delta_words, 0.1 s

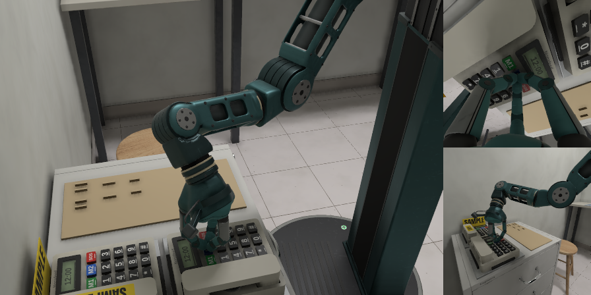R -29 636 580, 0 100 0, -71 0 71, 0, tips 0 -8 153, 7 4 153, -7 4 153. Base. Camera 696, 0 58 81, 100 0 0

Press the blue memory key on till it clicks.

R down 7 near 1 tipaway 0t500505498i494496497m507496497 B500500500
